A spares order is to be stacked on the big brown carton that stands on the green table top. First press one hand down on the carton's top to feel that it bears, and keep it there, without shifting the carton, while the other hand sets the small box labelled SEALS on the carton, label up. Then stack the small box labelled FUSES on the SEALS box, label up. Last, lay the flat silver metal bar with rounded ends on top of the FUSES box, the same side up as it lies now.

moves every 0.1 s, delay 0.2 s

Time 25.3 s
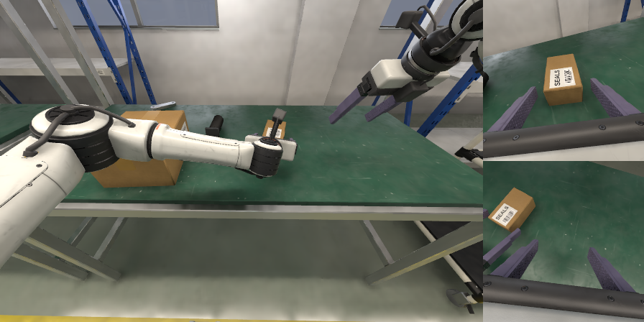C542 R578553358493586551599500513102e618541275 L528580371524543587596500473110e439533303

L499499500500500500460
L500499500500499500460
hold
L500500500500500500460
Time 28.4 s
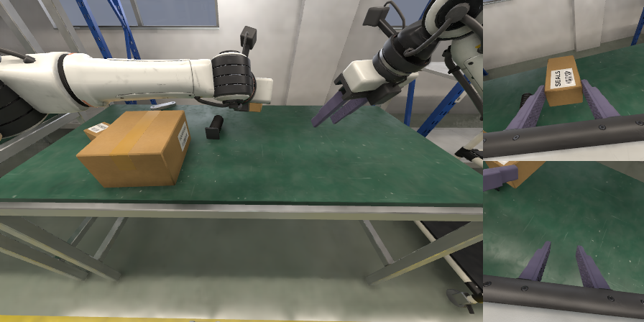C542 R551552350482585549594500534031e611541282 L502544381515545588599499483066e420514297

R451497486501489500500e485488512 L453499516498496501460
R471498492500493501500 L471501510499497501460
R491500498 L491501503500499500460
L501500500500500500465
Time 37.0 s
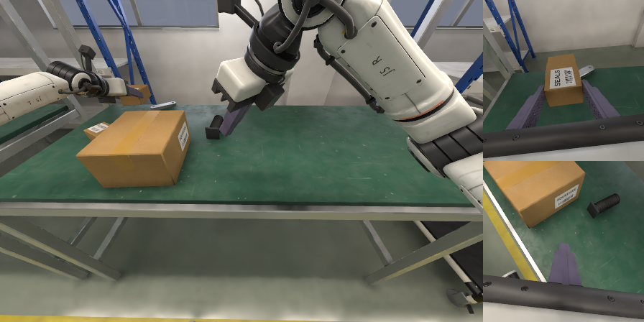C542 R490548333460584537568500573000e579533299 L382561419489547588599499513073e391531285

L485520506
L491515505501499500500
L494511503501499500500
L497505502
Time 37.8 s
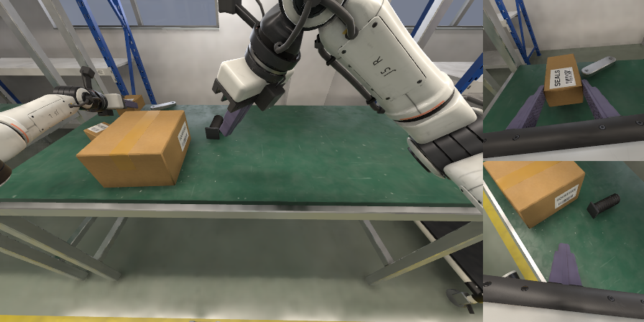C542 R490548333460584537568500573000e579533299 L372572423485546588599500516073e397538290

L500514505502500500500
L501512505
L506508504501501501500
L510503503500503501500
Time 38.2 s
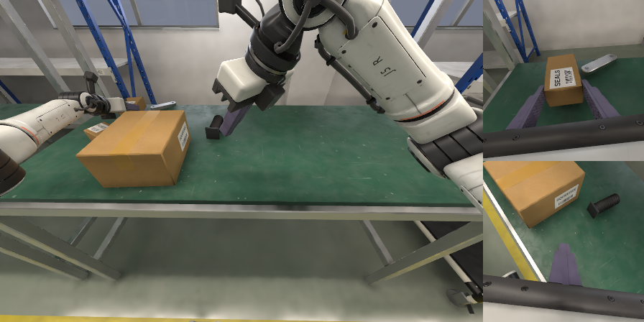C542 R490548333460584537568500573000e579533299 L373577424486545588599500516073e401542292

L508499498498506500500
L505496493496509499500
L506495491496510499500
L507495492497509500500
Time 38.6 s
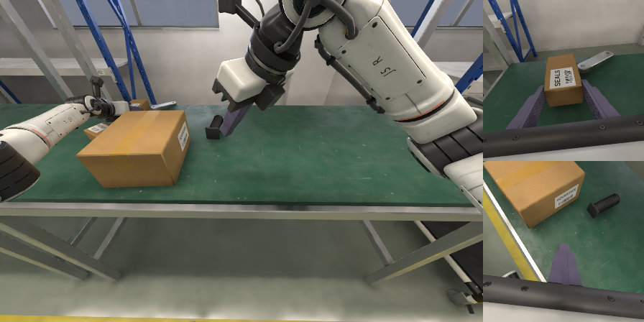C542 R490548333460584537568500573000e579533299 L376578424491547588600500509073e401542292

L506496494498507501500
L504497495498505500500
L502498497499503500500
hold
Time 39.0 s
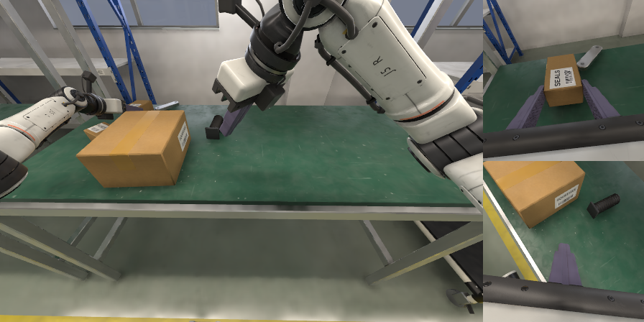C542 R490548333460584537568500573000e579533299 L379576421503551586600500496073e399540291

hold
L498502504504499499500
L497504506506498499500
L501503504503500500500
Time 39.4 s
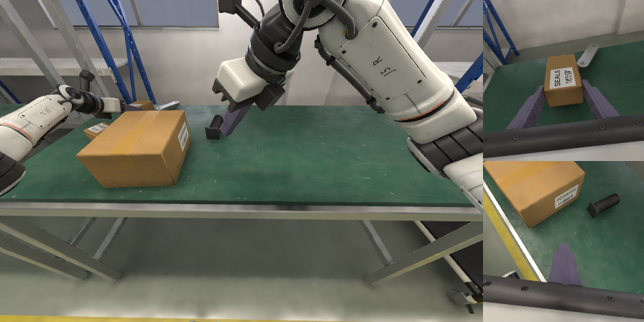C542 R490548333460584537568500573000e579533299 L379576421504551586600500495073e399541291

L507498500499502500500
L513493497494501500500
L516491495490500500500
L517490495489498500500
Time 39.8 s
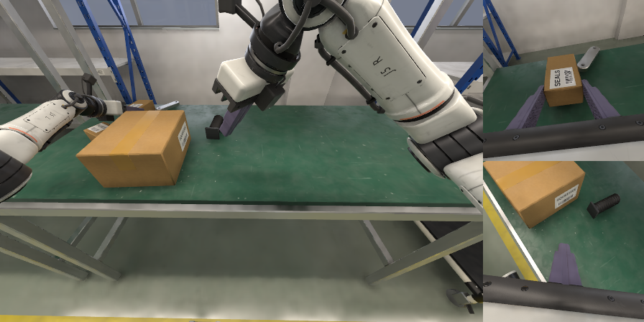C542 R490548333460584537568500573000e579533299 L380577422504550587600500495073e400540292

L517490495490496501500
L517491494492496501500
L518492494493497500500
L518494494494498499500
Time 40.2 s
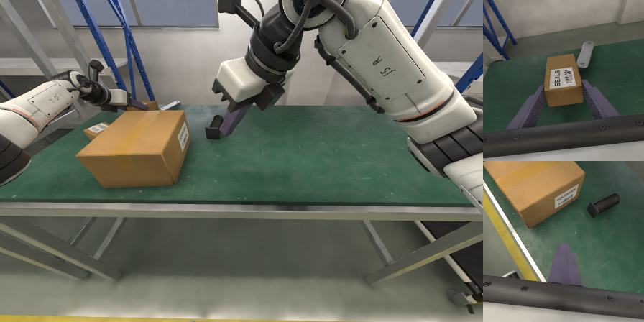C542 R490548333460584537568500573000e579533299 L388573420500563578600501500073e404533294

L519495494495498499500
L520496493496498500500
L520496493497497500500
L520498494498496499500
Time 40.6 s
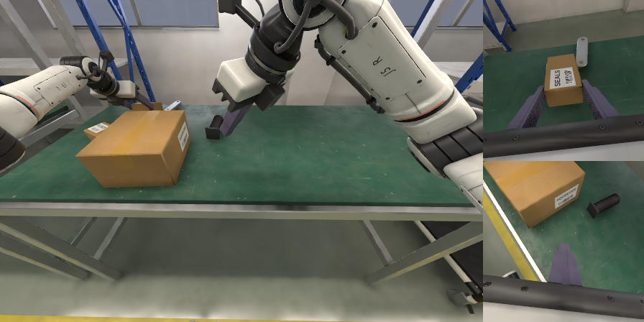C542 R490548333460584537568500573000e579533299 L397570417497571571600500504073e404529294

L519499494500495499500
L517499495500495500500
L514497496500496500500
L508489497503498500500
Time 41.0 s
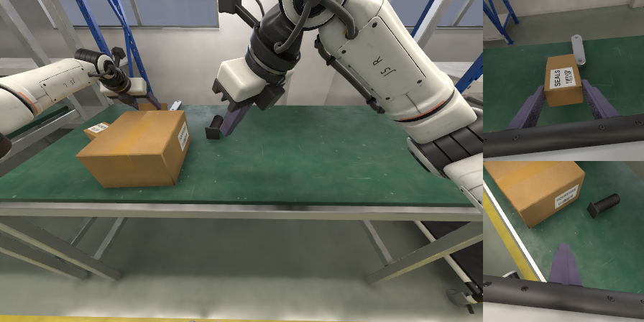C542 R490548333460584537568500573000e579533299 L404570414492572569599500511073e403526293

L501482498507499500500
L510485506508500500500
L526493516508500501500
L537502523508499502500
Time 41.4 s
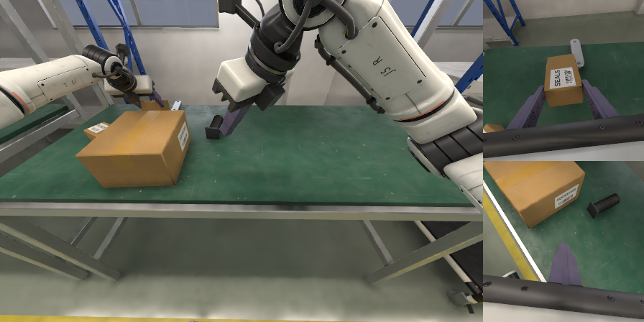C542 R490548333460584537568500573000e579533299 L407565414489567573599500515073e400524291

L539505525509499502500
L539505524509499501500
L537506523509499501500
L532506521508499501500
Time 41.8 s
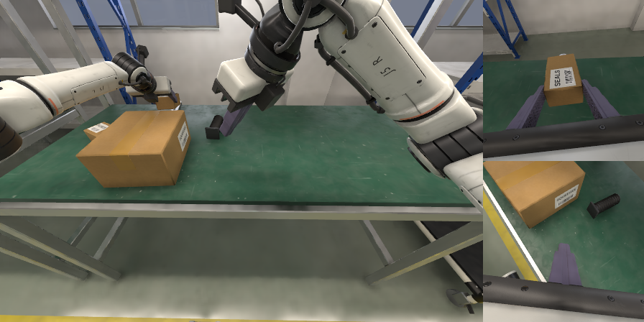C542 R490548333460584537568500573000e579533299 L423566423487558581599500516073e413527298

L526506517506499501500
L517507511504499501500
L509507507
L503505503
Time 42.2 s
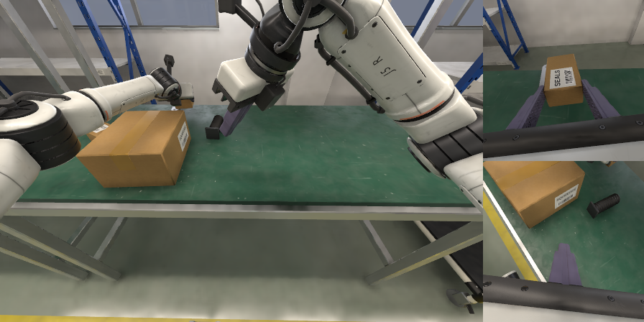C542 R490548333460584537568500573000e579533299 L437569432485550586598500517073e427532302

hold
hold
hold
hold
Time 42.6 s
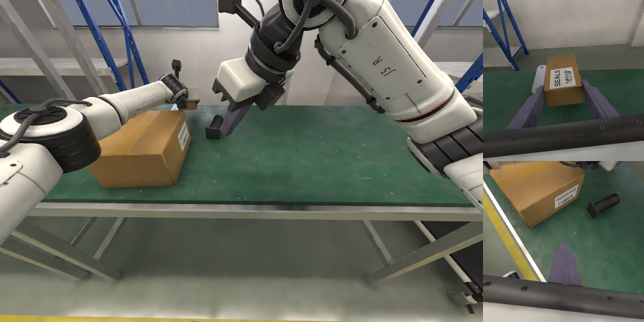C542 R490548333460584537568500573000e579533299 L438571433485549586598500518073e429533302

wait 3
L494502503500502500500
L490506505499505500500
L489509505499505500500
L492510504499504500500
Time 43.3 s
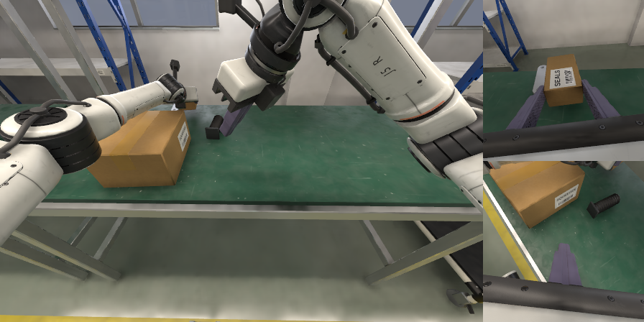C542 R490548333460584537568500573000e579533299 L436572434488550586599500514073e429535302

L496509503
L498509501
L494505500500499500500
L487501500500498500500
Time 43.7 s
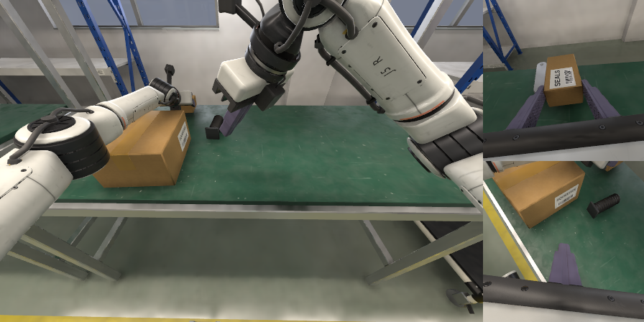C542 R490548333460584537568500573000e579533299 L433576435491551586599500511073e431538302

L480499498500496500500
L475499496500494500500
L473498495500493500500
L474498495499491500500
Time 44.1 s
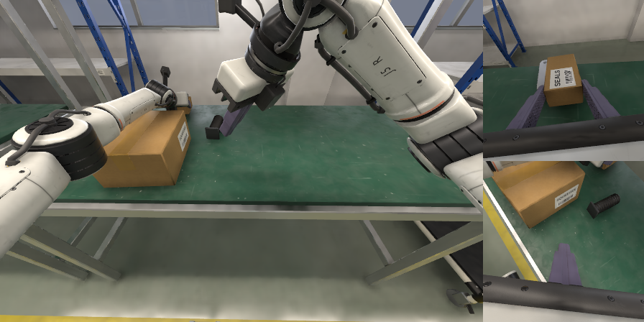C542 R490548333460584537568500573000e579533299 L425577434486551585599500516073e428538302

L473498495499490500500
L474498494499491500500
L472498492499490500500
L475498492500490500500
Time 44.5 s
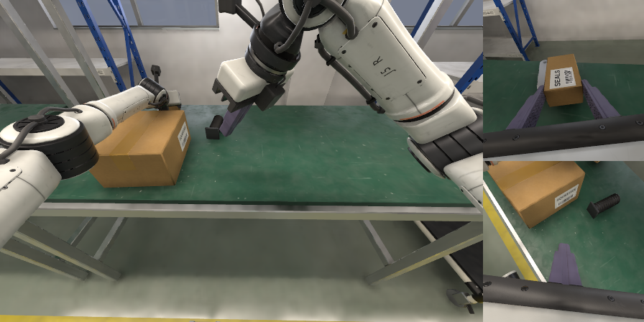C542 R490548333460584537568500573000e579533299 L413576431475553581596500530073e426536302

L480499493500492500500
L484499494499495499500
L491498497499497500500
L497499499
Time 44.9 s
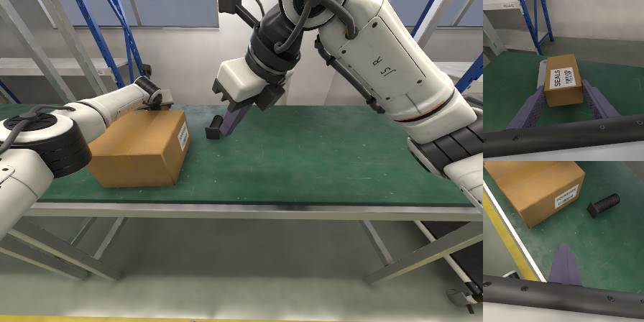C542 R490548333460584537568500573000e579533299 L404576428466554577591500541073e424535301

L501500500
hold
L499499500
L491498496500497499500
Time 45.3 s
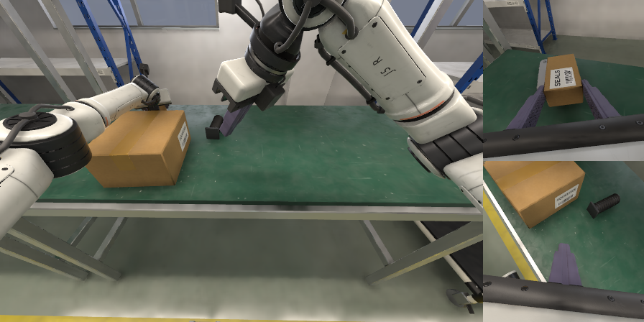C542 R490548333460584537568500573000e579533299 L403576428465554576591500542073e425535301

L482497491498493499500
L478496488497493499500
L479495487497494498500
L476495486496494498500
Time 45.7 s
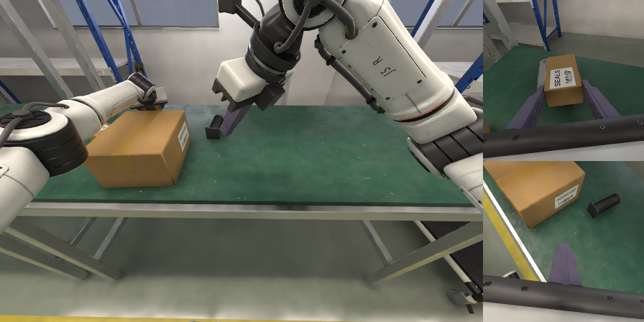C542 R490548333460584537568500573000e579533299 L397575424460557572587500548073e422534301

L477495486496495497500
L478495486495497497500
L479494486494499497500
L480493486494500497500
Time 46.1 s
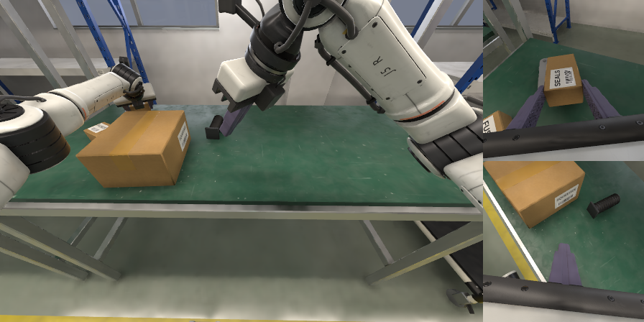C542 R490548333460584537568500573000e579533299 L387573418458564565584500554073e417531299

L480494485495501497500
L480495485495502498500
L481496485496502498500
L484497487498502499500
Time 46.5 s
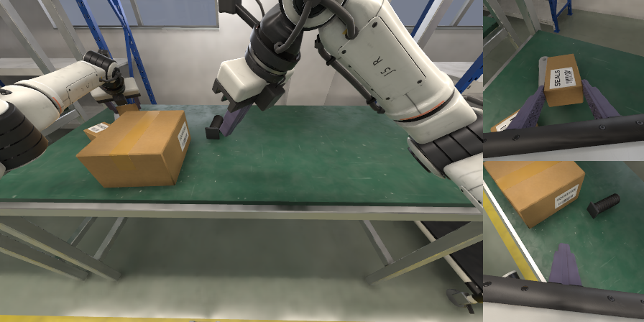C542 R490548333460584537568500573000e579533299 L378571412463571560585501552073e411528297

L487499489
L493499494
L498499498500500500500
hold
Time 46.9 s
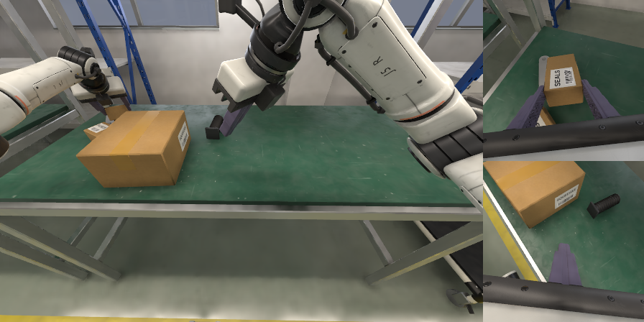C542 R490548333460584537568500573000e579533299 L372570407465573559586501551073e402527293

hold
L502490501
L506479501
L512472497502502500500
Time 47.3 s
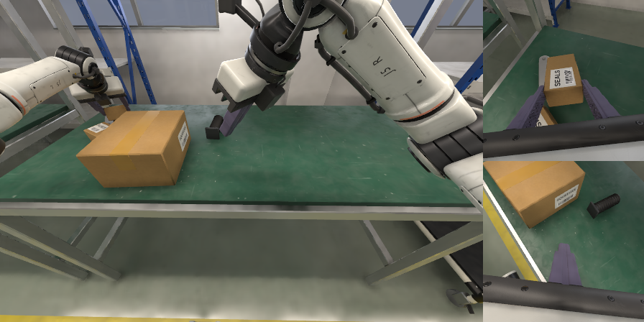C542 R490548333460584537568500573000e579533299 L373569407465573559586501551073e403526293

L517471491504505501500e474483481
L520471484505507502500
R500499500 L525473478506508501500
R497499502 L527475475507509501500
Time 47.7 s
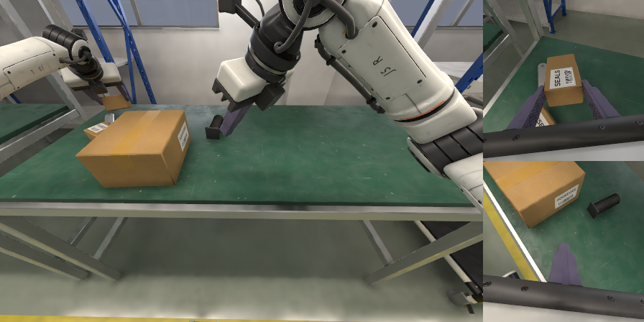C542 R490548333460584537568500573000e579533299 L380556403468569565589500545073e394520286

R493499503501499500500 L527479472507510502500
R486499506501497501500 L527483470507510502500
R479498509501496501500 L527485469507510502500
R470497513501495502500 L527488467507510502500
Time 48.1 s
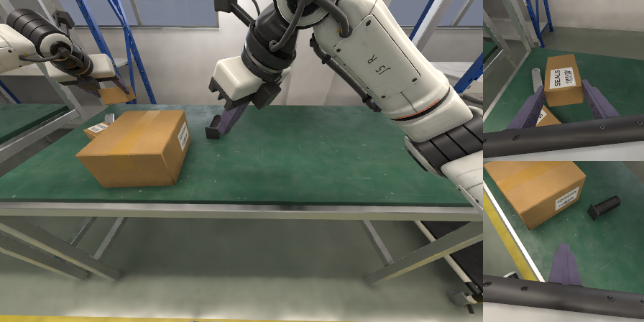C542 R487548334459583537566500575000e577533299 L392546391476561576595498532073e380518272

R463496517502494503500 L526490466507509502500
R461496518502493503500 L526493465507509502500
R460497518502493502500 L526495464507510502500
R459498518502493502500 L525496464506509502500
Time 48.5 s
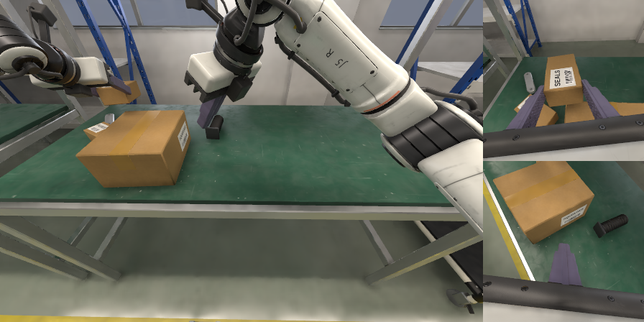C542 R472546341453582534559501581000e565531301 L403542376485551585598499518073e371522259

R460499518503494503500 L524496464505508501500
R463502517503494504500 L523497465504506501500
R466505516502494503500 L521498466503504501500
R471509514502495502500 L518499470502502500500
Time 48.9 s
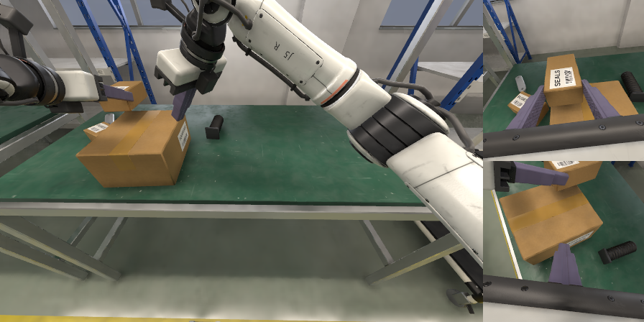C542 R454546349447579530551501586000e550529300 L414541360494544590600500506073e366527248

R476511510502496502500 L515500475501501500500
R483511507502497502500 L511499482e498497493
R490510505501498502500 L507499487e500496496
R495505503501499501500 L504499493
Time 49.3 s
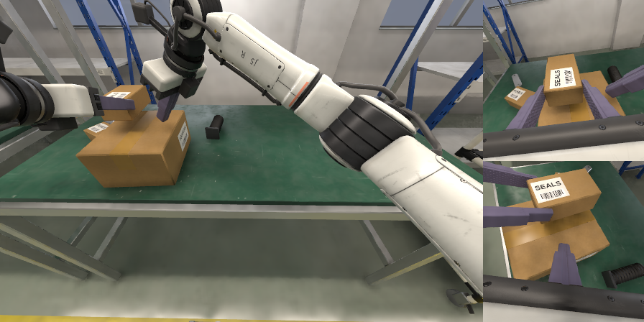C542 R444551353443577528544500590000e541529298 L421541349496542591600500504073e365527244

R498501501
hold
hold
hold
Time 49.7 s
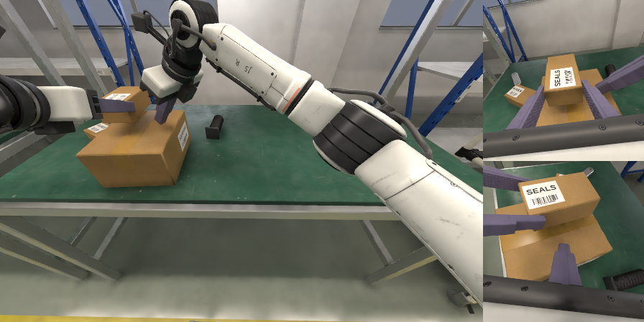C542 R442552354442577528544500590000e540530298 L422540347496542590600500504073e365527243

hold
L501500500
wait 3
R500506500
R500511500
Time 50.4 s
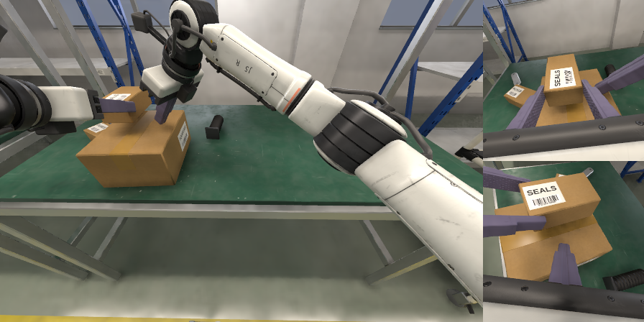C542 R442552354442577528544500590000e540530298 L422541347496542590600500504073e365527244

R500511500
R500508500
R500507500
R500509500
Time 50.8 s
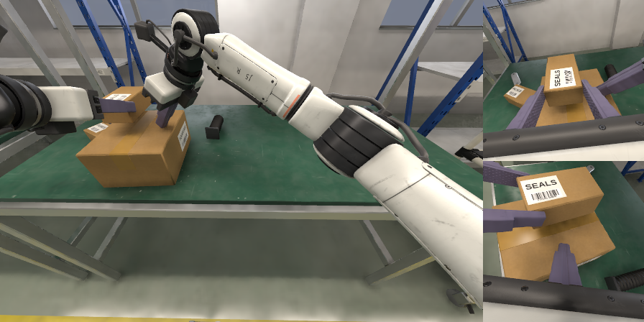C542 R442556354442576528544500590000e541533299 L422541347496542590600500504073e365527244

R500510500
hold
hold
R500508500
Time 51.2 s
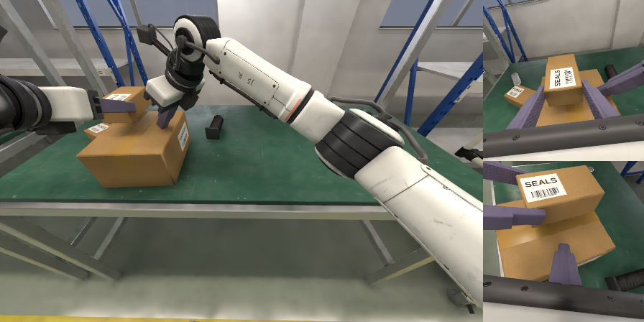C542 R442556354441576529544499590000e542533299 L422541347496542591600500504073e364527244

R500506500
hold
hold
L500508500
L500517500
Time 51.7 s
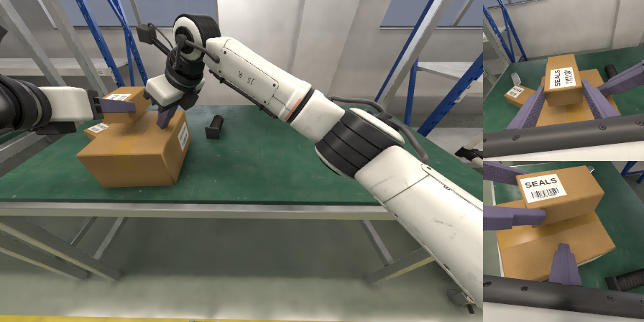C542 R442556354442576529544499590000e541533299 L422541347496542590600500504073e365527244

L500520500
L500518500
L500513500
L499509501500500500521
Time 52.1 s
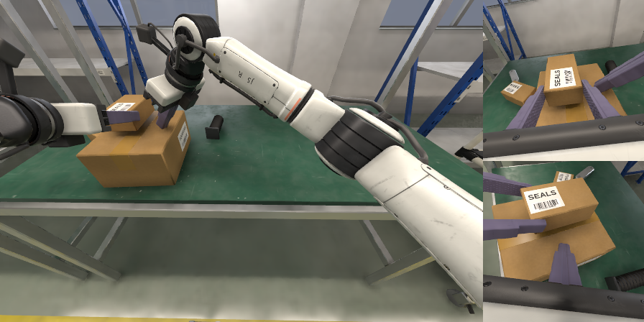C542 R442556354442576529544499590000e541533299 L422548347496542591600500504073e364529243

L499505501
hold
hold
hold
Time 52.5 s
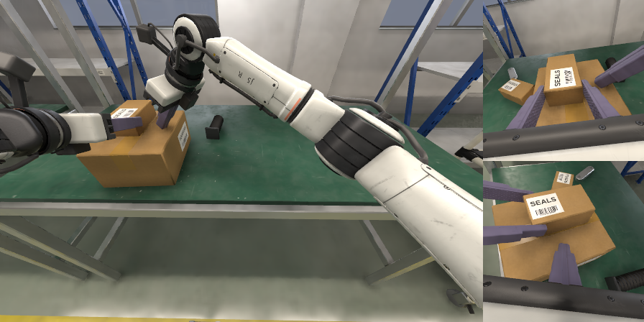C542 R442556354442576529544499590000e541533299 L422551347496542591600500504092e364530242

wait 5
L499501501
hold
hold
hold
L500489499
L499477498500500500524
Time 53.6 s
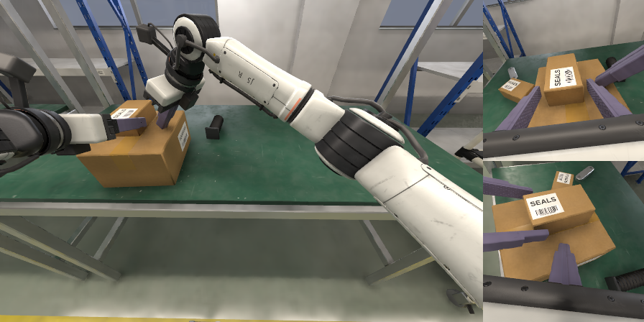C542 R442556354442576529544499590000e541533299 L422551347496542591600501504094e364530242

L493470501498498499500
L486470506497495498500
L479480514494490496500
L473491520492486495500
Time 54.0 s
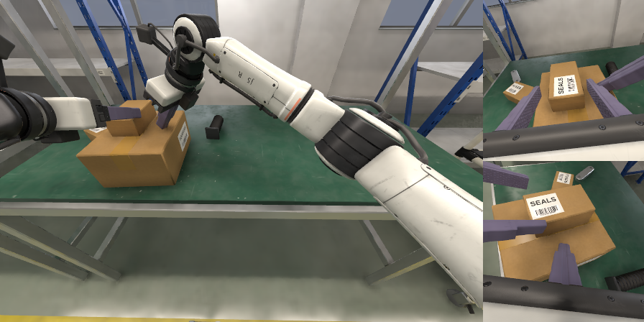C542 R442556354442576529544499590000e541533299 L420540347494544590600499506094e365527244

L471497522491485495500e509484521
R500504500 L470499522491485494500e511483520
R501495500 L470499522492485494500
R503484498499500499540 L470501521492484495500
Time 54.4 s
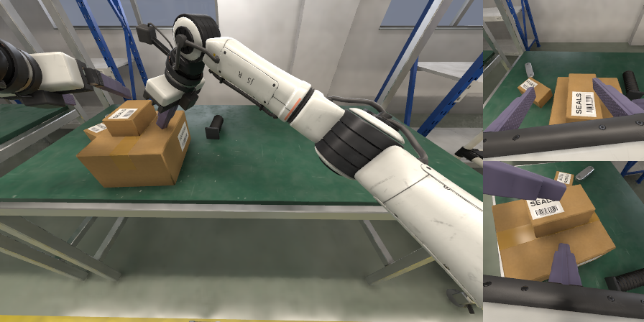C542 R442556354442576529544499590000e541533299 L408536355481555581596494527118e369520253

R514475490499500499540 L471505520491484495500
R526475482498500497540 L472508520491485495500
R536481476498500496540e528497505 L474513520492485495500
R541489472497499495540 L474518518492485495500
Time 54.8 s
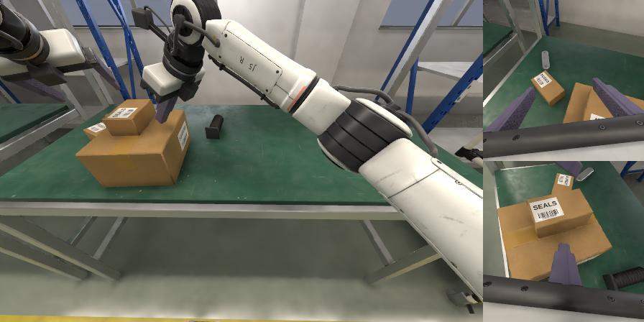C542 R447548351443577528544500590000e546528300 L395537365469568566586491550118e376515264

R544493471497499495540 L477523516491485495500
R543493471497500495540 L479527514491485495500
R538493473497500495540 L482530511492484495500
R532494477497500495540 L484531510492485495500
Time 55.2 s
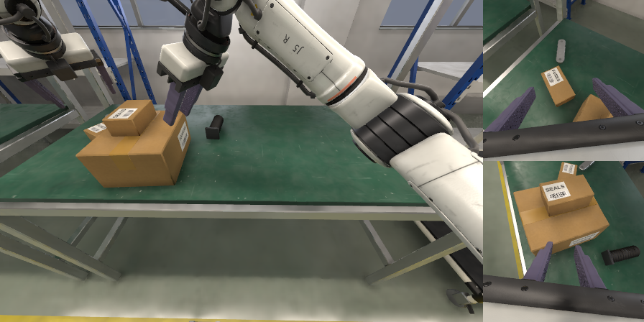C542 R465543339448582525543499590062e561529301 L384546372462579547572493569118e384514275

R524496483497500496526 L487529509493487495500
R516498489498499497500 L490526506494488496500
R508499494 L492519504495491498500
L495512503497495499500
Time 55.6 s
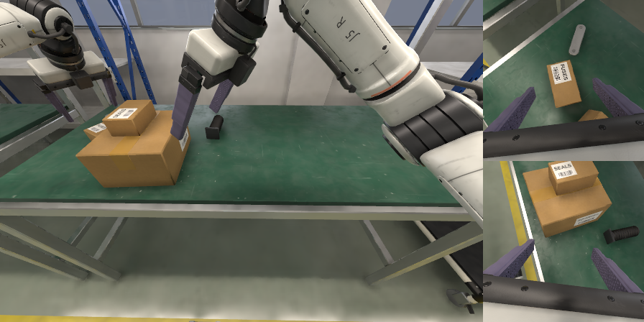C542 R477541330453585523544500590118e568528300 L378559376460587528554497584118e395516286

L498506501
L499502500500499500500
L499500500
hold
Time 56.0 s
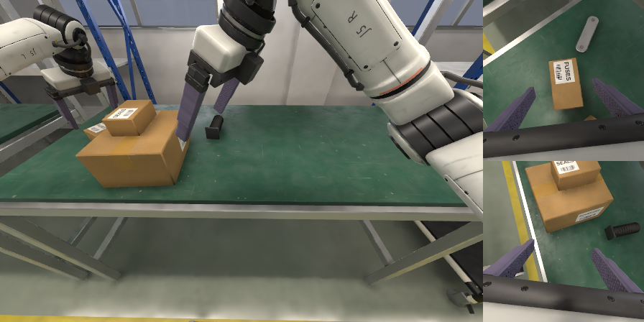C542 R479540329454586522543500590118e568527300 L376564377460589522548500588118e399518289

L500502501
L497510502
L495520503
L492529504
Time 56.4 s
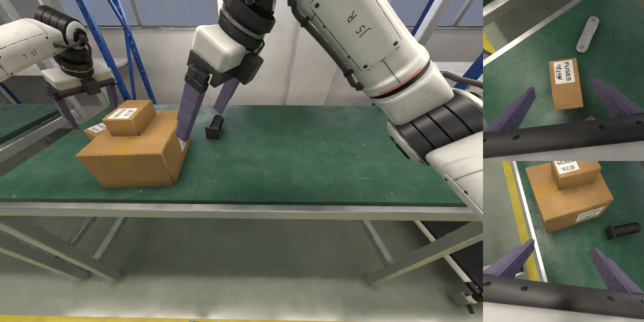C542 R478540329454586522543500590118e568527300 L376565378460589522548500588118e399519289

L491532505
L492528505
L494522504
L496517503
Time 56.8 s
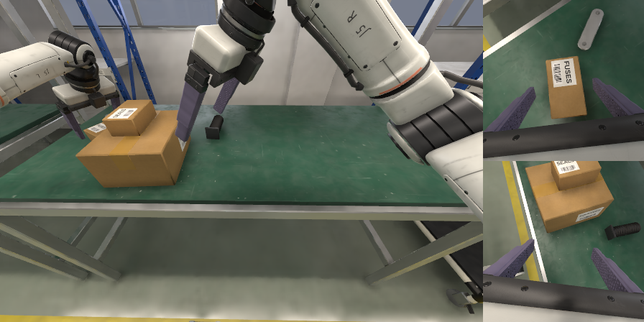C542 R478540329454586522543500590118e568527300 L372577379460589521547500588118e399525290

L497512502
L499507501
hold
hold
